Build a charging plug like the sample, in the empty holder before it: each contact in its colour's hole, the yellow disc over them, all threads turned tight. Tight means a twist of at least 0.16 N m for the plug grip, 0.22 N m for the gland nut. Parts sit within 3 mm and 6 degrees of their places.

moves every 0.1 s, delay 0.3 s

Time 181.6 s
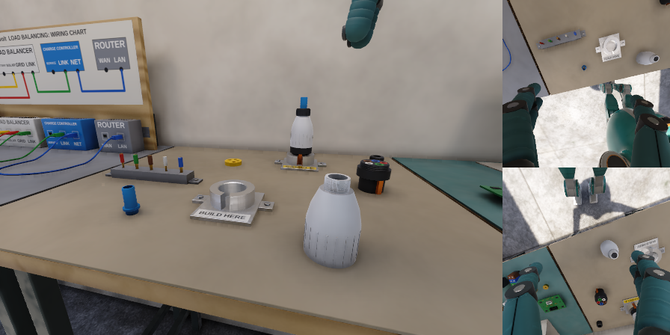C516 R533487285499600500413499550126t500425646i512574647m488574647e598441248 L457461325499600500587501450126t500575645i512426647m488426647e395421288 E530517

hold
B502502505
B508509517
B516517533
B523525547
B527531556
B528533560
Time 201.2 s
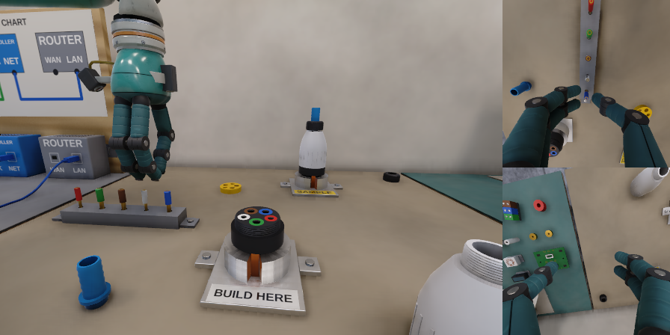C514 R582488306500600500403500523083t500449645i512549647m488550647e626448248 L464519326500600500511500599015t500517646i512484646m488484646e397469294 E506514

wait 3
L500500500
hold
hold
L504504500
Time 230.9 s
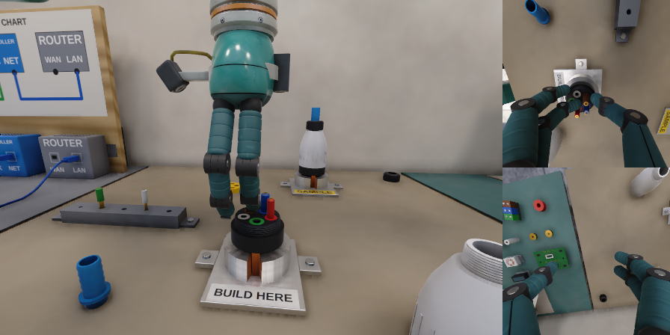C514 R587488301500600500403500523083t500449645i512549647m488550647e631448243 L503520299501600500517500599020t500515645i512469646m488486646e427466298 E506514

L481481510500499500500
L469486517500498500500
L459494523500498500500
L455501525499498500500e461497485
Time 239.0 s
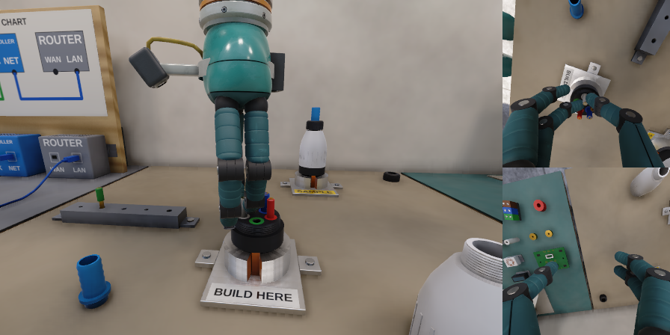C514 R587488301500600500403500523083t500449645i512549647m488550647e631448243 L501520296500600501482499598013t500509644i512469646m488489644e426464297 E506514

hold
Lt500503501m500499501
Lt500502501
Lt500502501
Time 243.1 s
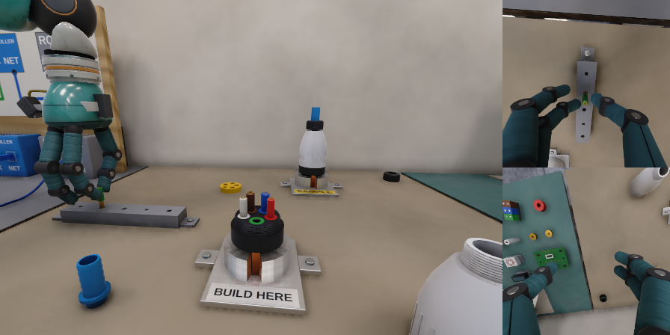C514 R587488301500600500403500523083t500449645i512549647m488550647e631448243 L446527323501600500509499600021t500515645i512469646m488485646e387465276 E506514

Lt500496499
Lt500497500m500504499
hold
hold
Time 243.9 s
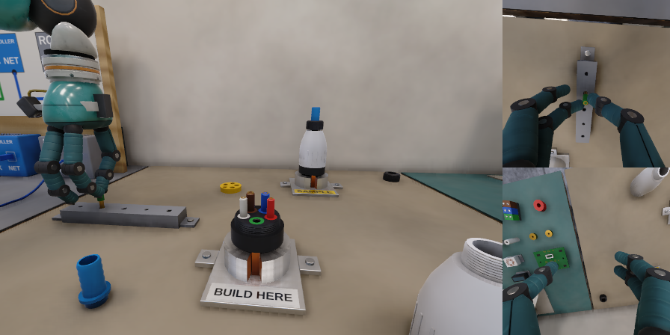C514 R587488301500600500403500523083t500449645i512549647m488550647e631448243 L446527323501600501509499600013t500510645i512469646m488490645e387465276 E506514

L510474494
L523472488e511486508
L535473483499500500500
L541476480
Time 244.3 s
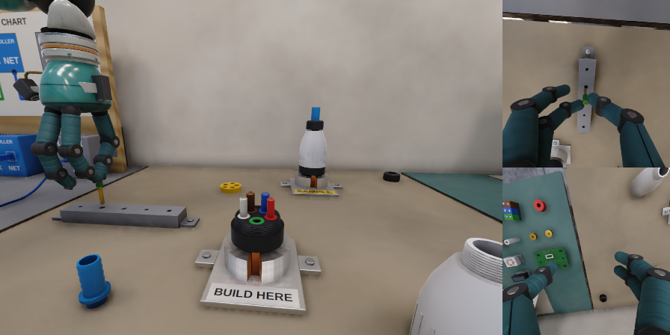C514 R587488301500600500403500523083t500449645i512549647m488550647e631448243 L447518322500600501509499600014t500510645i512469646m488490645e387462276 E506514

L544481478
L545483477
L545485477
L546488477500499500500
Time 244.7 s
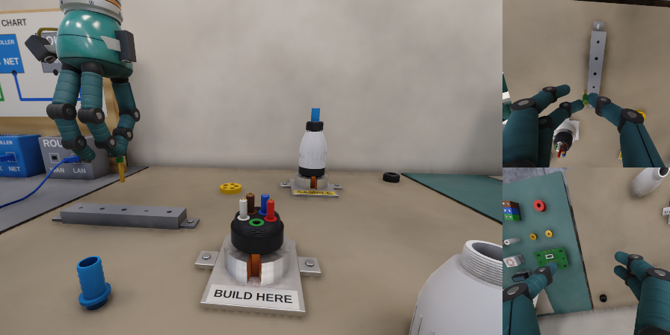C514 R582488306500600500403500523083t500449645i512549647m488550647e626448248 L458508320500600500509500600014t500510645i512469646m488490645e390458288 E506514

L547490476
L547493477
L547497477499499500500
L543503479e539495512
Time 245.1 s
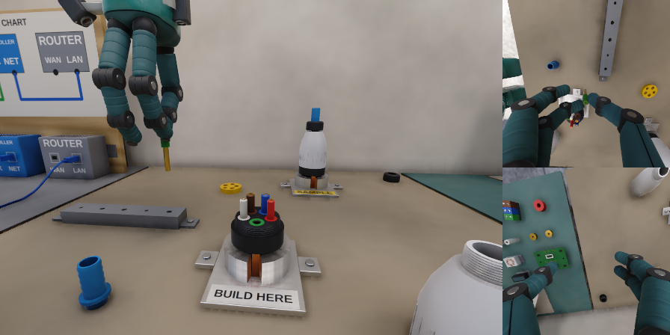C514 R585489307500600500403500523083t500449645i512549647m488550647e629449249 L481503310500600501508499600014t500510645i512469646m488490645e407456297 E506514

L536509482500500500500e534499509
L522515488
L510519495
L502517499
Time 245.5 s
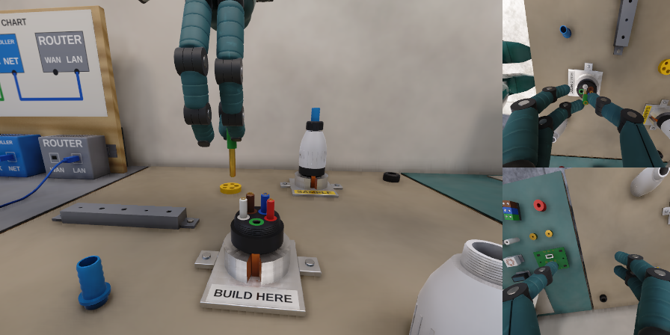C514 R585489307500600500403500523083t500449645i512549647m488550647e629449249 L499504301500600500508500600014t500510645i512469646m488490645e424455303 E506514

L500512500
hold
hold
L500500500
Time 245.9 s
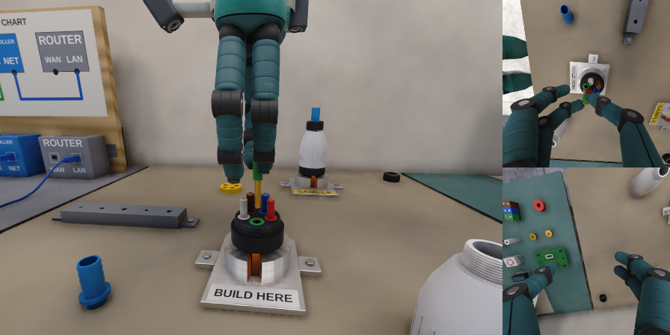C514 R588488302500600500403500524083t500449645i512549647m488550647e632448243 L505510295500600500509500600014t500510645i512469646m488490645e430458300 E506514

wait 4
L499501501
L499503502
L499504502
L499504501
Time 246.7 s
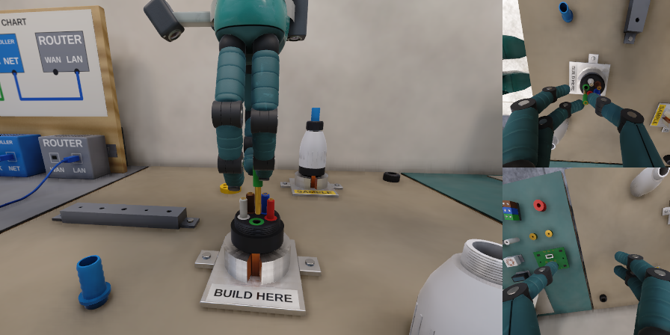C514 R582488306500600500403500523083t500449645i512549647m488550647e626448248 L499510299500600500508500600014t500510645i512469646m488490645e423458303 E506514

L499504500
L500503500
L500503500
hold
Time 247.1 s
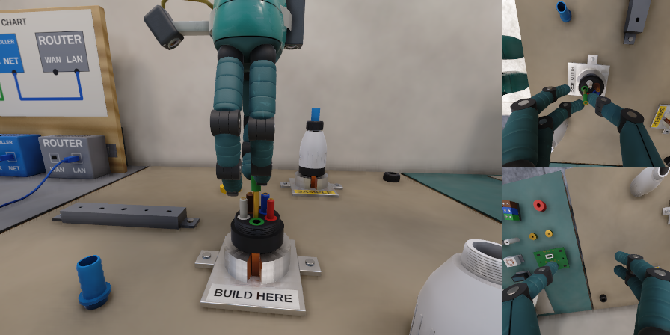C514 R585489307500600500403500523083t500449645i512549647m488550647e629449249 L501513300500600500508500600014t500510645i512469646m488490645e426460304 E506514

L500502500
L500502500
L500503499
L500504499
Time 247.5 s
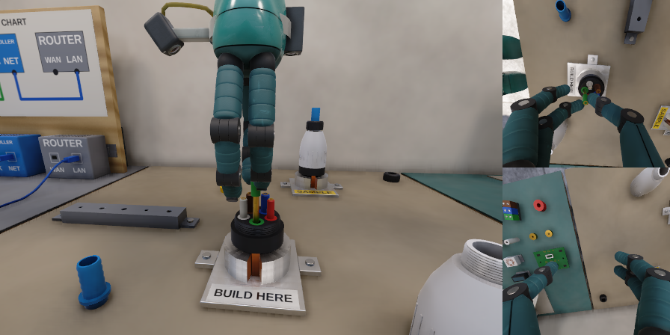C514 R585489307500600500403500523083t500449645i512549647m488550647e629449249 L501514300500600500508500600014t500510645i512469646m488490645e426460304 E506514

L500505499
L500506499
L501504500
L501502500
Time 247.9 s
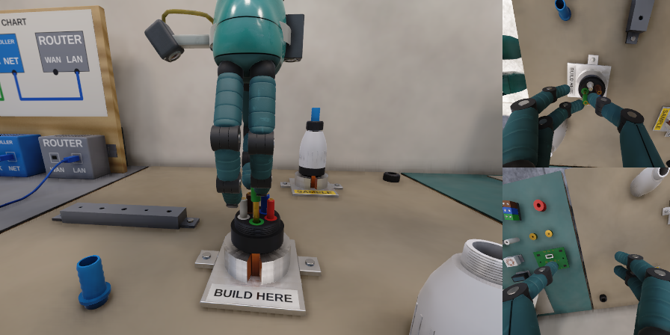C514 R582488306500600500403500523083t500449645i512549647m488550647e626448248 L498514299500600500508500600014t500510645i512469646m488490645e423460303 E506514

hold
hold
hold
Lt500502499m500498499
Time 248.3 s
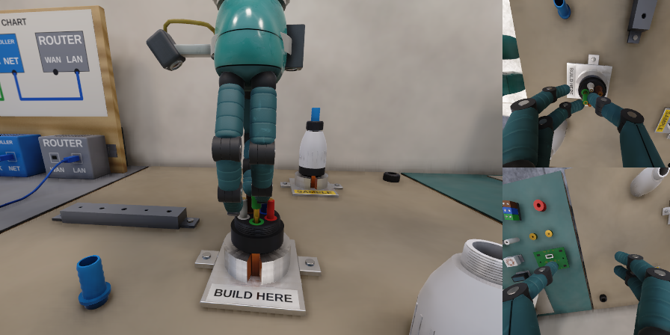C514 R585489307500600500403500523083t500449645i512549647m488550647e629449249 L501517300500600500508500600014t500510645i512469646m488490645e426462304 E506514

hold
Lt500502499
Lt500503500m500497500
Lt500503501m500497501
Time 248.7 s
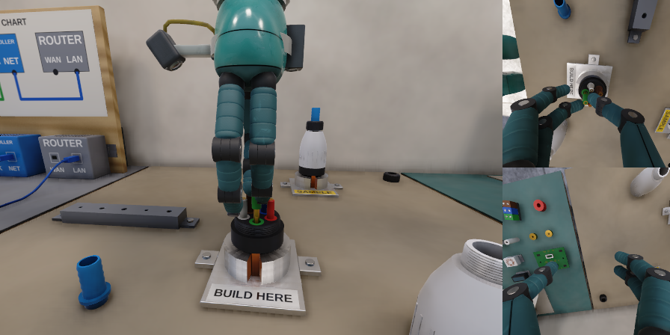C514 R585489307500600500403500523083t500449645i512549647m488550647e629449249 L501517300500600500508500600016t500512644i512469646m488489644e426462304 E506514

Lm500499501
Lm500501501
Lt500501501m500501501
hold
Lm500499501
hold
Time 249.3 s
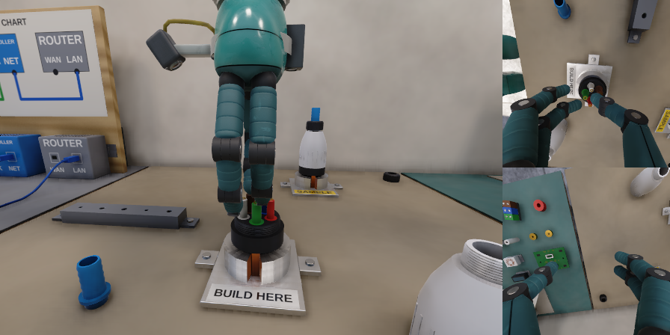C514 R585489307500600500403500523083t500449645i512549647m488550647e629449249 L501517300500600500508500600021t500516646i512469646m488486646e426462304 E506514

Lm500499501
L500498500t500509500i500508500m500490501
L500491500t500517500i500499500m500482500
L500483502t500524500i500490500m500476500
L498480511500503500500t500520500i500486500m500480500
L495483522500506500500
L493491536500510500500
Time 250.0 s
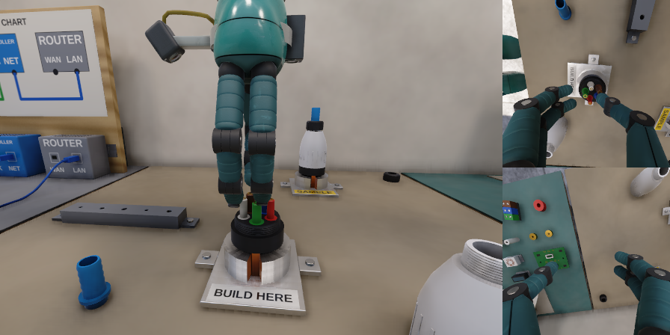C514 R589488302500600500403500524083t500449645i512549647m488550647e632448243 L505512295501600500509500600045t500531646i512468647m488471647e430460300 E506514

L491498546500513500500
L490505551500515500500
L489509552501517500500
L489513551501518500500
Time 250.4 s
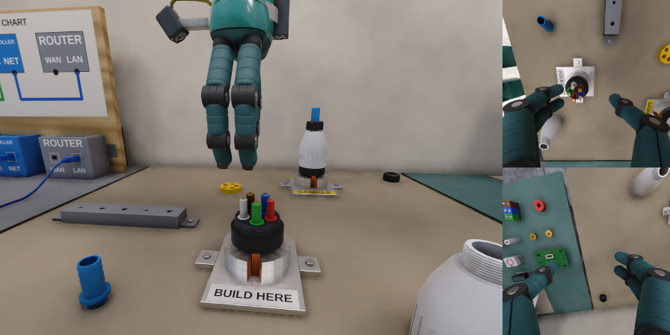C514 R582488306500600500403500523083t500449645i512549647m488550647e626448248 L496507314500600500522500598067t500543646i512459646m488459647e422458303 E506514

L490514551501518499500
L491516550501518499500
L491519549501518500500
L491523546501517500500
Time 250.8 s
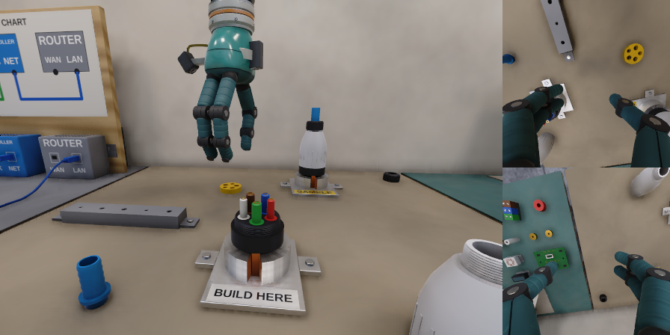C514 R582488306500600500403500523083t500449645i512549647m488550647e626448248 L492512336500600499545500589068t500543646i512458646m488458647e424462304 E506514

L492524542501515500500
L494523533502511500500
L496520523502508500500
L498516513501505500500
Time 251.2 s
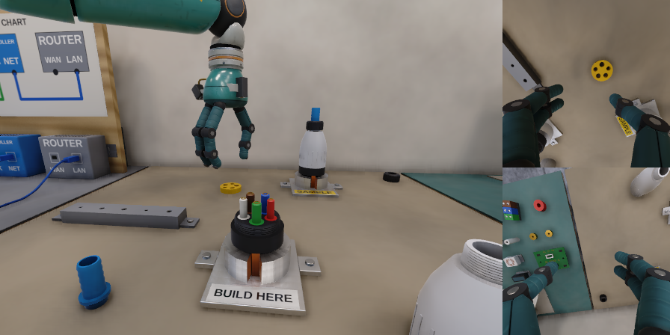C514 R585489307500600500403500523083t500449645i512549647m488550647e629449249 L491523356500600499566501576068t500543646i512458646m488458647e435467306 E506514

L499511506
L501506502501501500500
hold
hold
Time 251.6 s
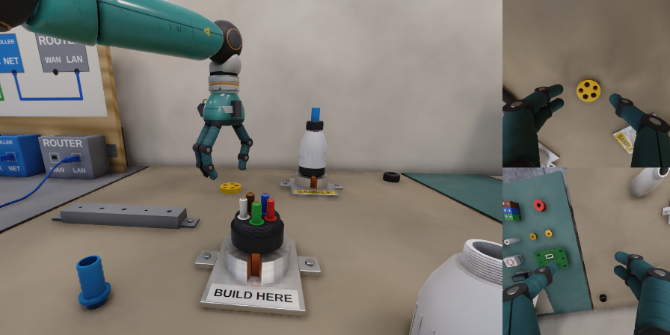C514 R585489307500600500403500523083t500449645i512549647m488550647e629449249 L489530363500600499571500570068t500543646i512458646m488458647e440470306 E506514

hold
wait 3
L503505499500505500500t500495500i500505500m500505500
L506510499500509500500
L505514499500508500500t500495500i500505500m500505500
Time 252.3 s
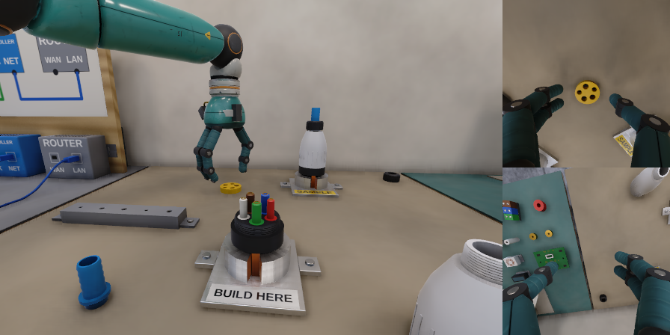C514 R585489307500600500403500523083t500449645i512549647m488550647e629449249 L490530363500600500572500570068t500543646i512458646m488458647e440471306 E506514

L503513500500505500500t500495500i500505500m500505500
L501512500t500495500i500505500m500505500
L500509500t500495500i500505500m500505500
L500505500t500495500i500505500m500505500
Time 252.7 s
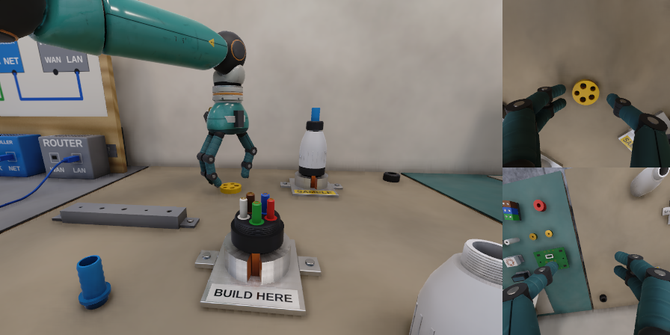C514 R582488306500600500403500523083t500449645i512549647m488550647e626448248 L489534362501600500578500562058t500538646i512463646m488463647e439472305 E506514

Lt500494500i500505500m500505500
Lt500494500i500505500m500505500
Lt500494500i500505500m500505500
Lt500499500i500501500m500505500
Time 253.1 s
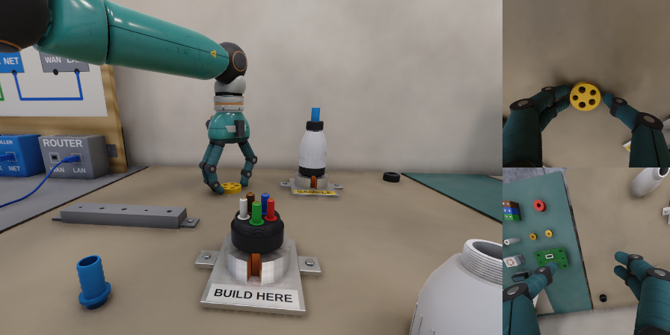C514 R582488306500600500403500523083t500449645i512549647m488550647e626448248 L489536362500600500579500561046t500532646i512469647m488468647e439473305 E506514

Lt500498499m500501500
Lt500494498i500504499m500503499
Lt500490498i500506499m500505499
Lt500490497i500508498m500507498
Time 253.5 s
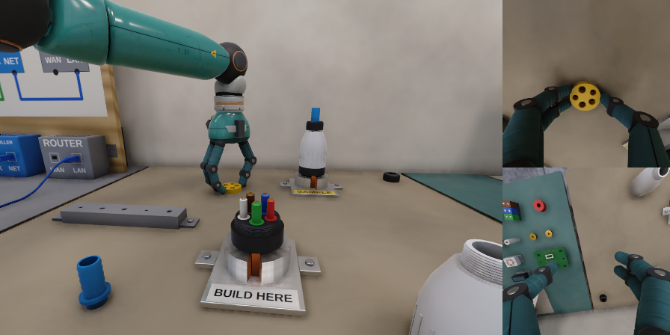C514 R582488306500600500403500523083t500449645i512549647m488550647e626448248 L489536362500600500579500561041t500529646i512471647m488471647e439473305 E506514

hold
L500500500m500508498
L501491498500496500500t500491498m500507499
L501481494500491500500
L504471481500480500500
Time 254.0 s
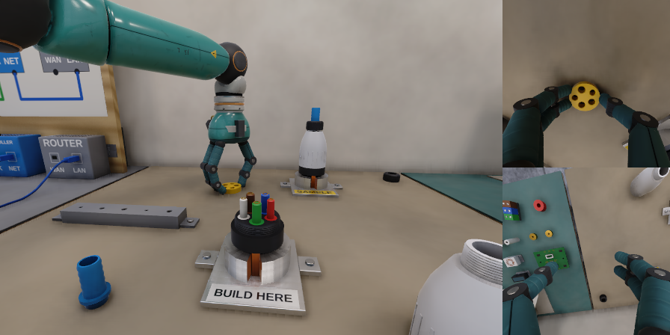C514 R582488306500600500403500523083t500449645i512549647m488550647e626448248 L489536362500600500579500561038t500527645i512472646m488471646e439473305 E506514

L506469468500469500500
L508471462500462500500
L508477461499460500500
L508481461499459500500
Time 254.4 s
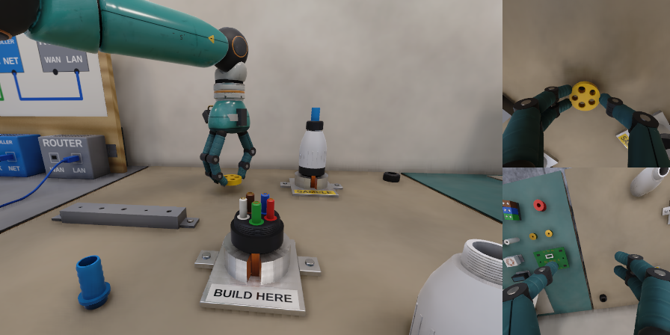C514 R583484308500600500403500523083t500449645i512549647m488550647e627444249 L492523358500600500564500577038t500527645i512472646m488472647e434464307 E506514

L508483462499459500500
L508485462499458500500e491489498
L508486463499458500500
L508487462499459500500
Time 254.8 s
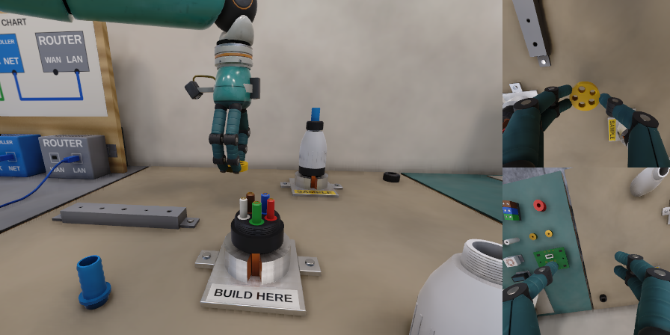C514 R582488306500600500403500523083t500449645i512549647m488550647e626448248 L493518340500600501511499599038t500527645i512472646m488472647e426464304 E506514

L508488460499459500500
L508491457499459500500
L509494455499460500500
L508501460500467500500
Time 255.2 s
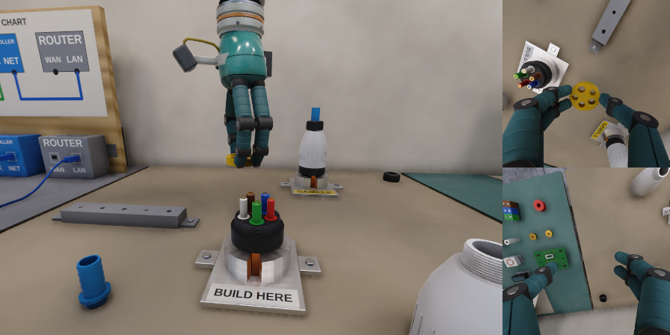C514 R587488301500600500403500523083t500449645i512549647m488550647e631448243 L502512317500600501452499588038t500527645i512472646m488472647e429460298 E506514

L506507469500476501500
L504511482499485500500
L502510493499493500500
L500507499499497500500
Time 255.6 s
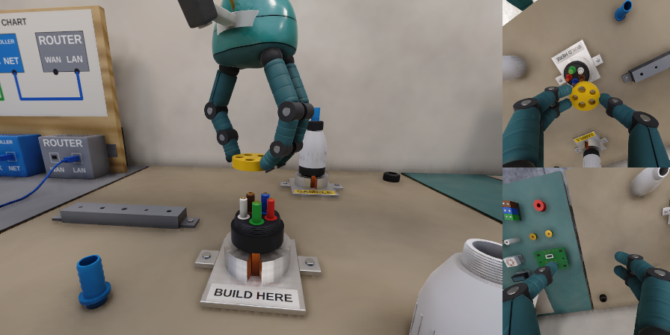C514 R587488301500600500403500523083t500449645i512549647m488550647e631448243 L505511300500600501415499552038t500527645i512472646m488472647e430459298 E506514

hold
hold
hold
hold
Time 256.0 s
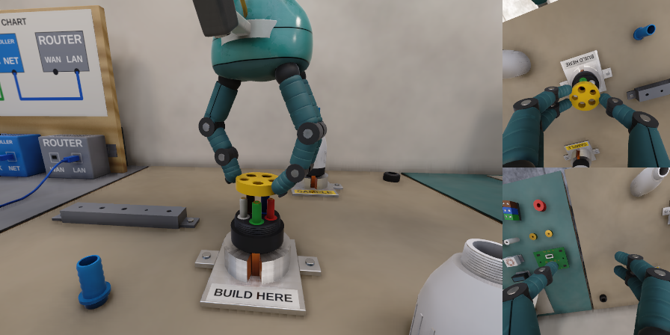C514 R589488302500600500403500524083t500449645i512549647m488550647e632448243 L507514298500600500410500544038t500527645i512472646m488472647e432460300 E506514

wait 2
L500501500
L499503500500501500500
L499504500
L499505500
L500505500
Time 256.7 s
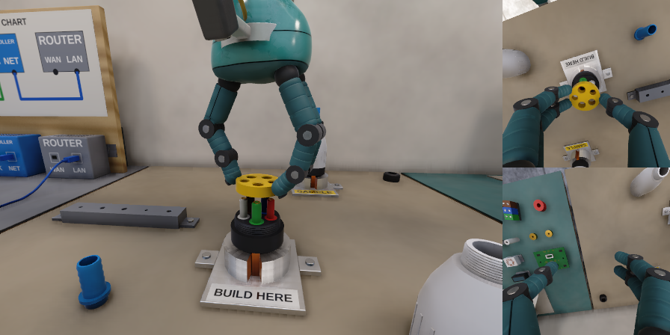C514 R587488301500600500403500523083t500449645i512549647m488550647e631448243 L506515297500600500410500544038t500527645i512472646m488472647e430460298 E506514

L500506500
L500506500
L500505500
L500505500
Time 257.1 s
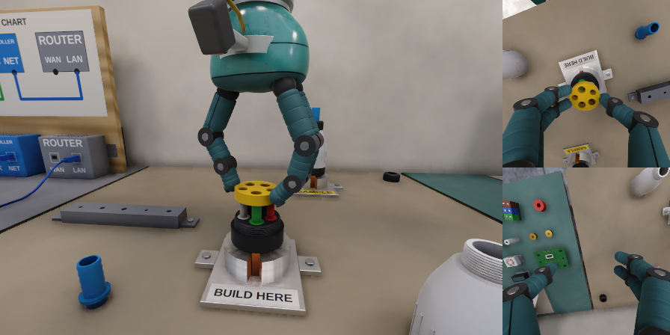C514 R587488301500600500403500523083t500449645i512549647m488550647e631448243 L505517297500600500410500544038t500527645i512472646m488472647e430462298 E506514

L500505500
L500506500
L500506500
L500505500
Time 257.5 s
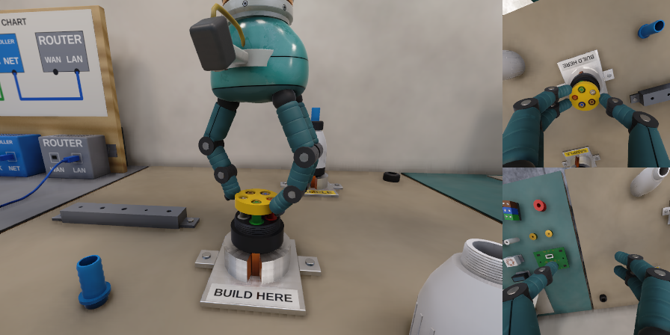C514 R587488301500600500403500523083t500449645i512549647m488550647e631448243 L505519297500600500410500544038t500527645i512472646m488472647e430463298 E506514

L500503500
L500502500
hold
hold
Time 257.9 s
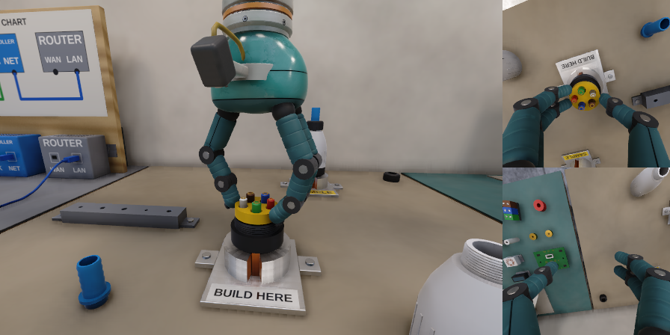C514 R587488301500600500403500523083t500449645i512549647m488550647e631448243 L505521297500600500410500544038t500527645i512472646m488472647e430464298 E506514

Lt500496499i500504499m500504499
Lt500499500i500500501m500500501
Lt500501500i500498500m500498500
Lt500502500i500497500m500497500
Lt500504500i500496500m500496500
Lt500507500i500495500m500495500
Li500497500m500497500
hold
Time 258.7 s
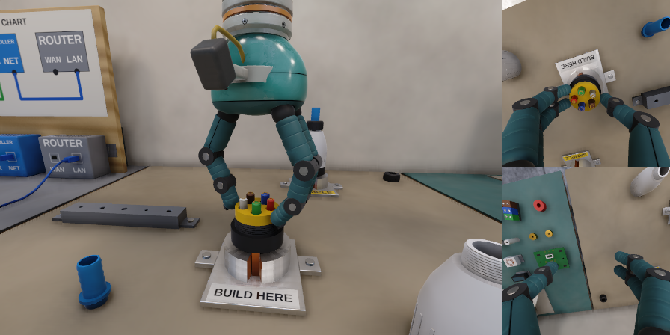C514 R587488301500600500403500523083t500449645i512549647m488550647e631448243 L505521297500600500410500544043t500529646i512469647m488469647e430464298 E506514

R499500499 L500499500t500495500i500505500m500505500
R492502496500496500500 L500490500t500495500
R484504491500490500500 L499479501t500495500i500505500m500505500
R473508484500481500500 L490470503500502500500t500497499
